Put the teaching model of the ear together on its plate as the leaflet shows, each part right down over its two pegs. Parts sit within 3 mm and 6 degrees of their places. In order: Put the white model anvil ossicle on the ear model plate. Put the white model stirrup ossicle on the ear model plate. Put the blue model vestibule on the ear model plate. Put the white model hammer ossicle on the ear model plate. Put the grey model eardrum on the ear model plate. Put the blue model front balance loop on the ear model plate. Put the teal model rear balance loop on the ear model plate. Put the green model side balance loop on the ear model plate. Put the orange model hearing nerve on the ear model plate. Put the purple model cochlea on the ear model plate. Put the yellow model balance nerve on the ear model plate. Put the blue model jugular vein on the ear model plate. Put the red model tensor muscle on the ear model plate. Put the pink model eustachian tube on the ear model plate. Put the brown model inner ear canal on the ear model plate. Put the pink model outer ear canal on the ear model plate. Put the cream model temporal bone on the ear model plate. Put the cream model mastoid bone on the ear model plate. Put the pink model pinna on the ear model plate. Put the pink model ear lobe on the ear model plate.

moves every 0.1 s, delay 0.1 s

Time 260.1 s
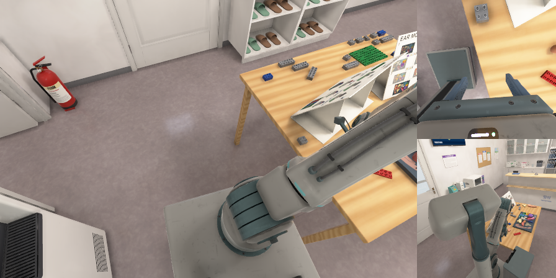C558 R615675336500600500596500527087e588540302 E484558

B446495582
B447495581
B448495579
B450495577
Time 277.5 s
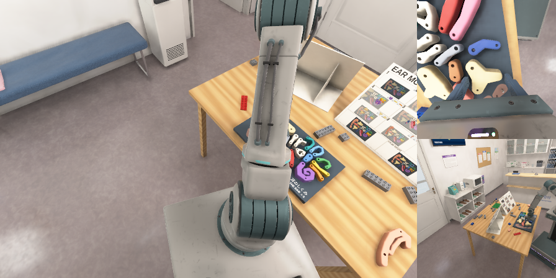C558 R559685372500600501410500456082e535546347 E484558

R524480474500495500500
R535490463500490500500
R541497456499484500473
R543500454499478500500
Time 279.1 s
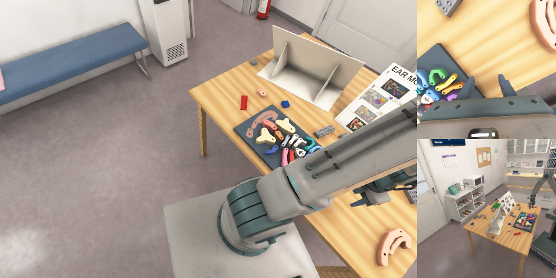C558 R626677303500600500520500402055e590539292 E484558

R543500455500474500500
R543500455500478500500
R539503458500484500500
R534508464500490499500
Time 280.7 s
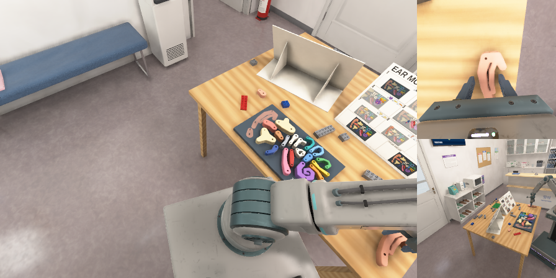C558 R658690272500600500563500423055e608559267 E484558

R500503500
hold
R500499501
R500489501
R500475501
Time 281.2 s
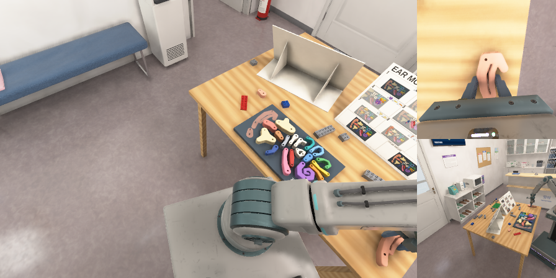C558 R657692272500600500563500423039e609560267 E484558

R497464504
R493462510
R483470525
R473481541e482477522
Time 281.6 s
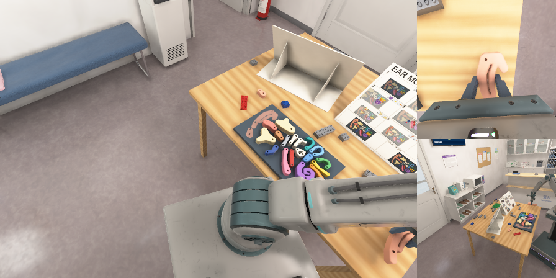C558 R656679274500600500563500423039e602551268 E484558

R467491550e484482528
R466496551e487486531
R466499551500501500500e487489533
R466500551e487491533
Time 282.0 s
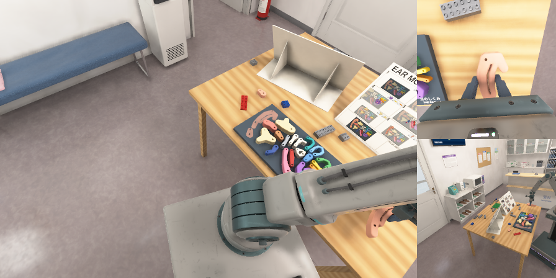C558 R643674293500600500563500423039e595542280 E484558

R465500551
R466499551
R466499552
R466499552
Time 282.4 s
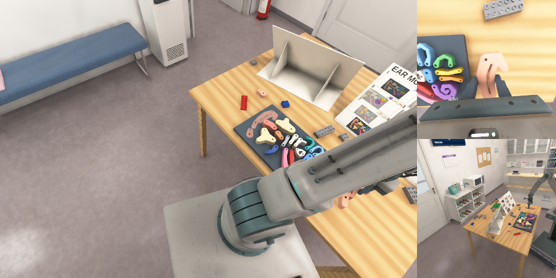C558 R627674315500600500563500422039e589539295 E484558

R466500551
R466500551500501500500
R466500551
R466499552
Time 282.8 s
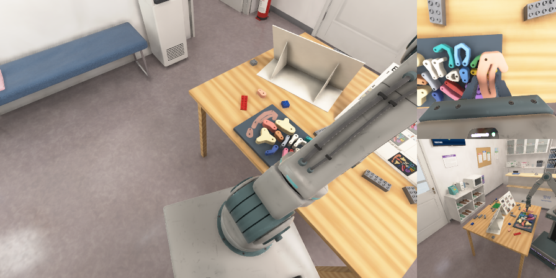C558 R612674337500600500562500422039e580538310 E484558

R466499551
R466500551
R466500552e481507527
R466499552
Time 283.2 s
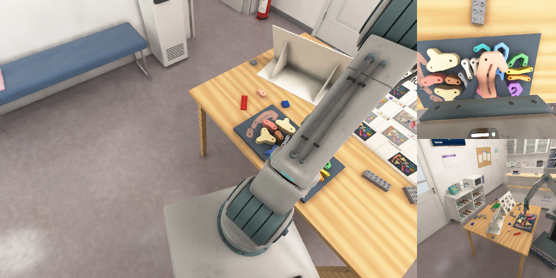C558 R597674359500600500562500421039e571539324 E484558

R466499551
R466500551500501500500
R466500551
R467500550
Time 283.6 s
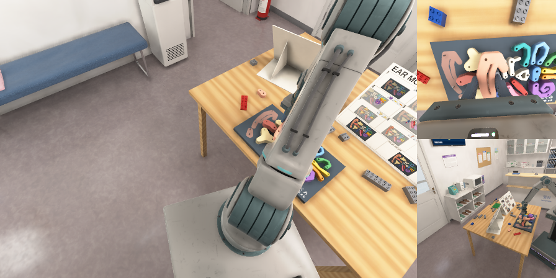C558 R582674382500600499561500421039e561543336 E484558

R470504544
R476509536
R485513524
R493513512
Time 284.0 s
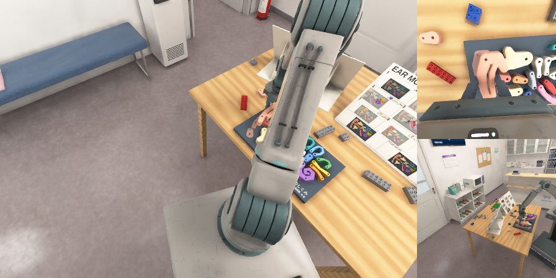C558 R568676401500600499561499421039e553550346 E484558

R498508504
hold
hold
hold
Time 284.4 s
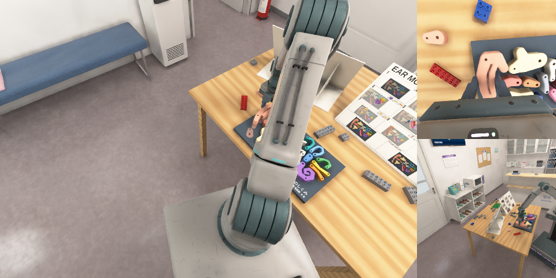C558 R566680404500600500561500421039e552554350 E484558

R499502499501500500500
R498504499
R498507499
R499509500
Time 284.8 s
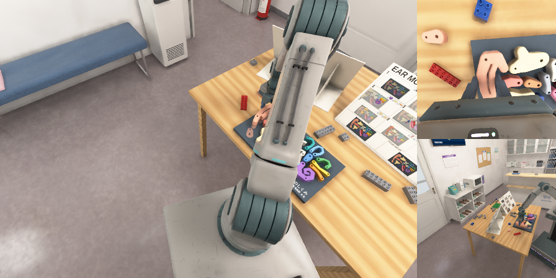C558 R566681404500600501561501421039e552554350 E484558

R500510500
R500509500
R500508500
R500507500
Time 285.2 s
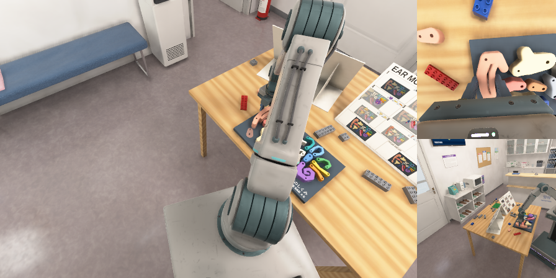C558 R566685404500600501561501421039e552556352 E484558

R500504500
hold
hold
R500501500500500500510
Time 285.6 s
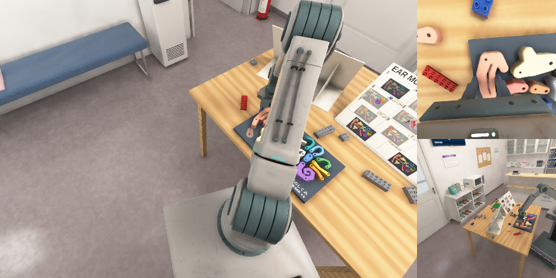C558 R566687404500600501561501421039e553558352 E484558

R500501500500500500509
R500500500
hold
R500494500
R500484500
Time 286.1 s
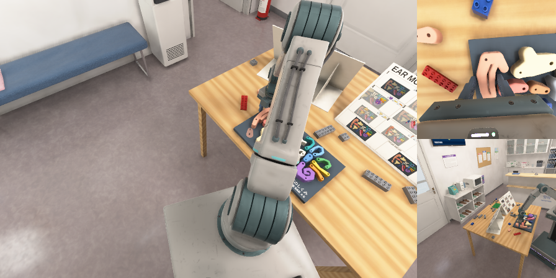C558 R566687404500600501561501421048e553558353 E484558

R500478506500495500500
R501478518500487500500
R503485527500476500500
R503493529499466500500
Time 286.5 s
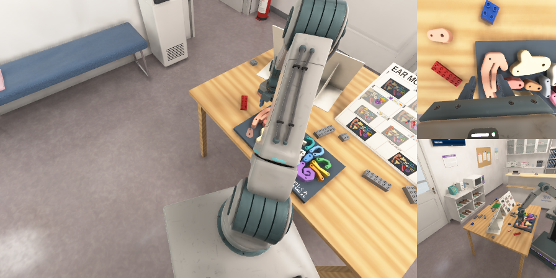C558 R566679407500600501568501427048e552555350 E484558

R503498528499460500500
R503500528500458500500e518520506
R503500527500458500500
R503500527500459500500
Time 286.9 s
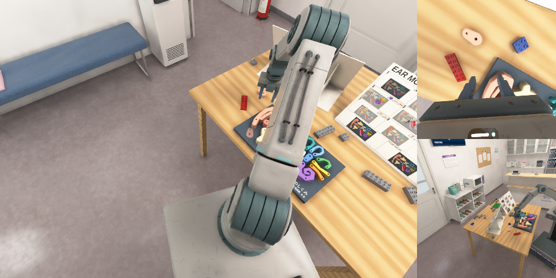C558 R567677420500600500597500474048e558562353 E484558

R502501528500459500500
R502502528500458500500
R503505528500459500500
R502511528501463500500
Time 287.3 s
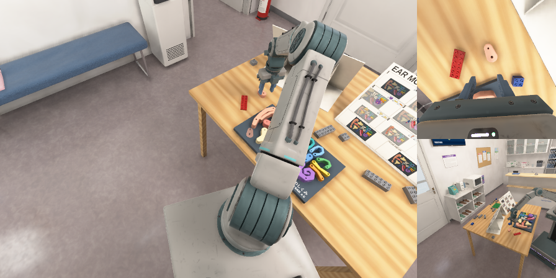C558 R568677432500600499593500536048e563573357 E484558

R502515523501473500500
R501517514500486500500
R500513506
hold
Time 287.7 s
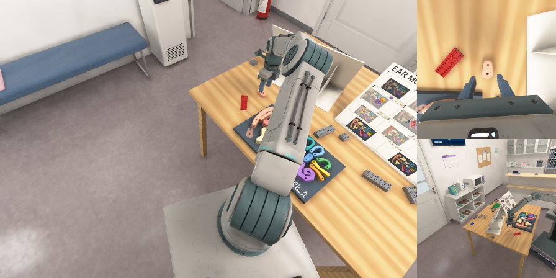C558 R569683441500600500572500570048e564586362 E484558

hold
hold
hold
R500510500
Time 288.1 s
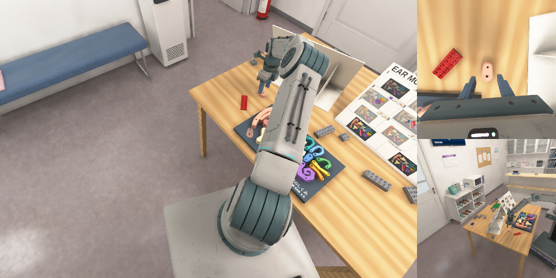C558 R569684442500600500571500570048e563588362 E484558

R499519500
R499521500
R500516500500500500472
R500509500
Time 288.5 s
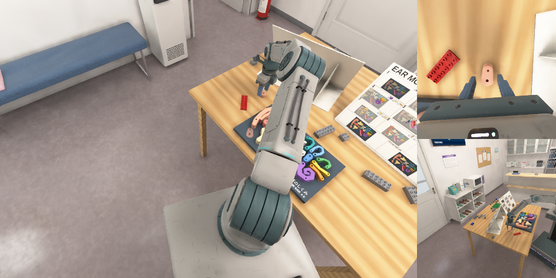C558 R568690442500600500572500570048e563592363 E484558

hold
hold
R500500500
R500490500
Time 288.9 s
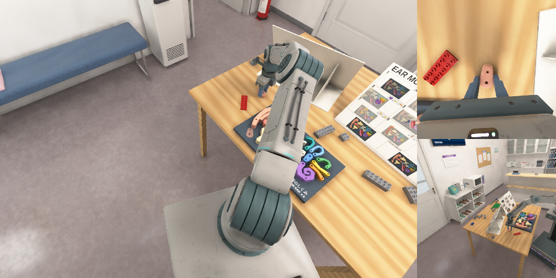C558 R569692442500600500572500570031e563593364 E484558

R500477499
R498465495501502500500
R495462487500505500500
R489470470500512500500
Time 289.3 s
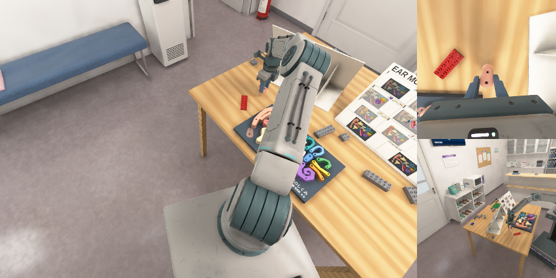C558 R568682440500600501573499568031e563586362 E484558

R483481453500518501500e501445475
R479491443500522501500e497447473
R478497441499524500500e490454476
R477500441499525500500
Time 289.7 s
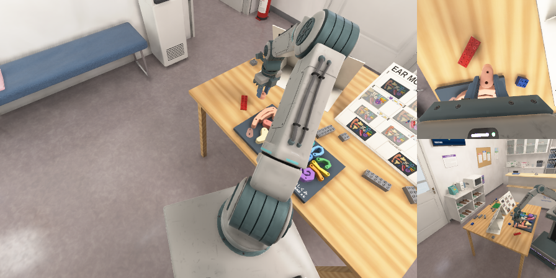C558 R561675420500600501589499546031e563563352 E484558

R477500441499525500500
R478499441499524500500
R478500442500523501500
R481504449500517501500
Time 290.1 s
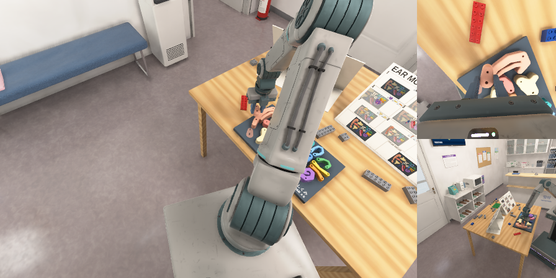C558 R552675394500600501599500511031e555547343 E484558

R485508458499511500500
R490512473
R495513486
R498509495500500500500
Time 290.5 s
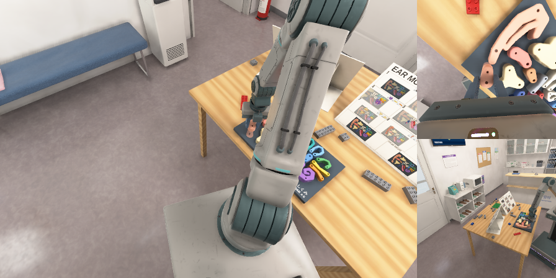C558 R546679379500600500600500496031e548541339 E484558

R499503499
hold
hold
R500502501500499500500
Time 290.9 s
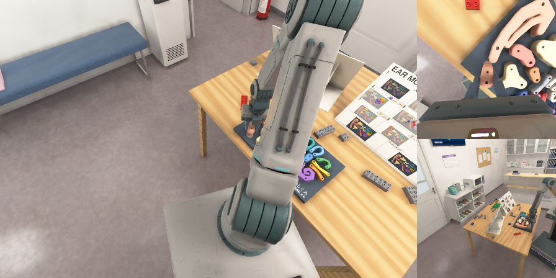C558 R546680378500600500600500496031e548542340 E484558

R499505501500498500500
R499509500
R500511500
R500511500
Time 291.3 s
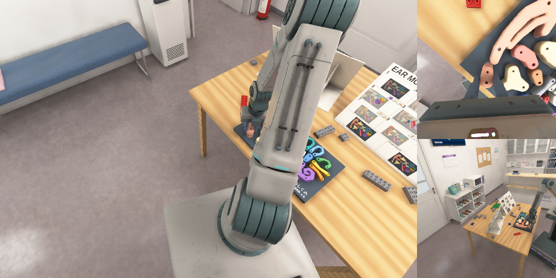C558 R545683378500600500600500498031e548544342 E484558

R500510500
R500509500
R500508500
hold
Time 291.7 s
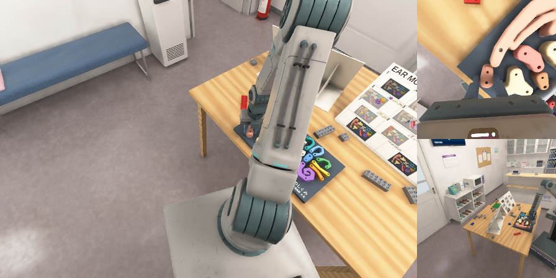C558 R546688378500600500600500498031e547547345 E484558

hold
R500502500500500500510
R500502500500500500509
hold
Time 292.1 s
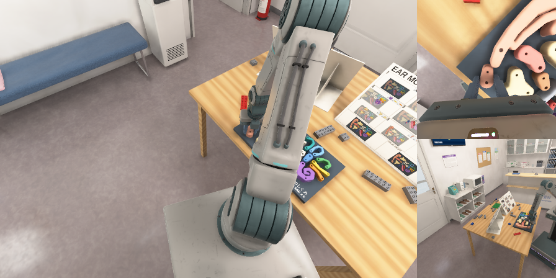C558 R546688378500600500600500498042e547547346 E484558

hold
R500497500
R500488500
R500478499
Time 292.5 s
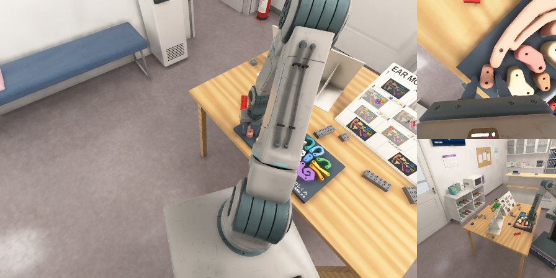C558 R546687378500600500600500498040e547548346 E484558

R503471494500502500500
R508468489500504500540
R515466480500507500540
R520466473499509501540
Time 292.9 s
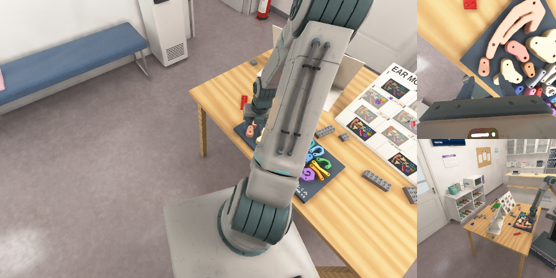C558 R548675375500600501600500494069e548539337 E484558

R519470473499509501520
R516477477500507500500
R511484483
R508489489
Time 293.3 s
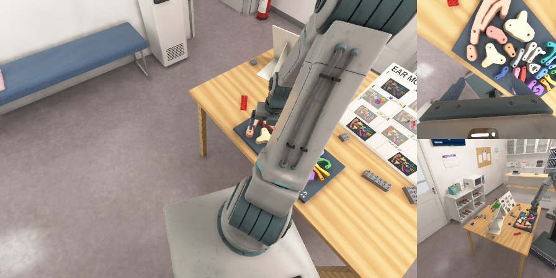C558 R556663364500600501598500482100e550529321 E484558

R505495495
hold
R500500500
hold
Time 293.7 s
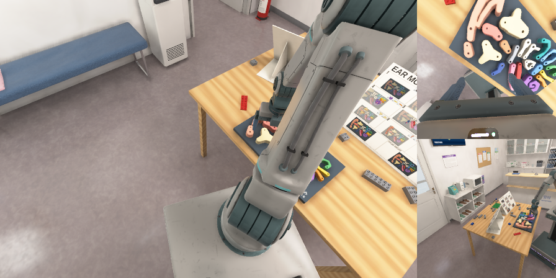C558 R558661362500600500598500482100e550527317 E484558

hold
hold
hold
hold
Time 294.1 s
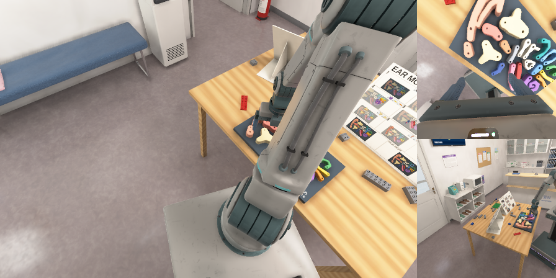C558 R558661362500600500598500482100e550527317 E484558

hold
